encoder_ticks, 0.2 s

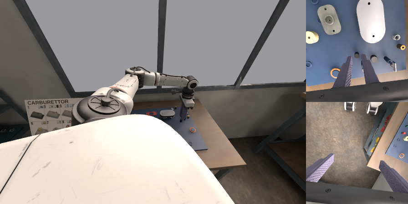R joints 132 5 -105 69 132 -97 61, 441 4 423, 0 0 -100, 0 100 0, 128. L joints 66 69 -77 80 83 -80 -6, 464 486 68, 0 0 -100, 30 95 0, 26. Torso joints 386. Base. Head 70 38. Camera 100 81 588, 27 74 -61, 94 -34 0
3549,2103,858,2832,3554,949,2743,128,2801,2830,1176,2961,2993,1139,1976,26,386,0,0,2048,2843,2480

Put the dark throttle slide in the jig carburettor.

3549,2103,858,2832,3554,949,2743,128,2795,2828,1176,2957,2992,1147,1975,26,386,0,0,2048,2842,2480
